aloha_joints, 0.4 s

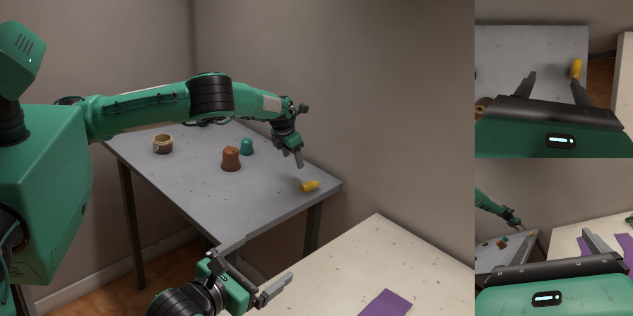R joints 23 34 -11 129 -116 49 0, 571 -148 1082, 66 75 -7, 74 -66 -11, 110. L joints 110 -15 124 90 82 47 -40, 668 495 913, 28 18 -94, 52 -85 -1, 70. Torso joints 585. Base. Camera 558 -804 1709, -5 85 -52, 100 6 1
[1.926, -0.254, 2.163, 1.566, 1.426, 0.820, -0.704, 0.64, 0.399, 0.596, -0.184, 2.258, -2.028, 0.860, 0.001, 1.00, 0.585, 0.000, 0.000, 0.000]

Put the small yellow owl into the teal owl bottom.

[1.860, -0.285, 2.139, 1.400, 1.314, 0.926, -0.483, 0.64, 0.398, 0.596, -0.184, 2.260, -2.028, 0.860, 0.001, 1.00, 0.585, 0.000, 0.000, 0.000]
